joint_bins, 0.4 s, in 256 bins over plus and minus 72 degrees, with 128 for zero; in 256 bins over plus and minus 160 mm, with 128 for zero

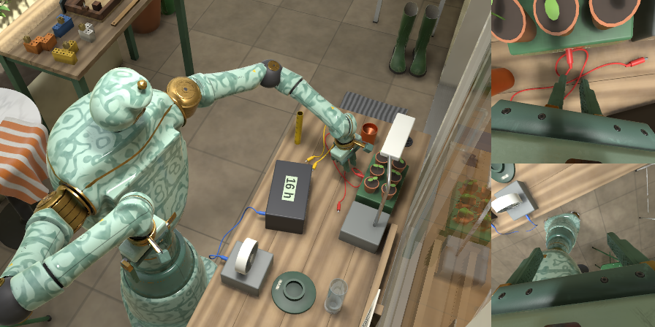R joints 135 52 -97 129 -94 116 -142, 300 -198 404, 0 0 -100, 0 -100 0, 110. L joints 70 69 -86 72 98 -67 12, 494 557 82, 23 10 -97, -20 -97 -14, 24. Torso joints 416. Base. Camera 821 -502 1511, -36 48 -80, 82 57 -2

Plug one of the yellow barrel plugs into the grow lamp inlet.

128 128 128 128 128 128 128 255 119 143 133 142 149 121 56 55 128 128 128 128
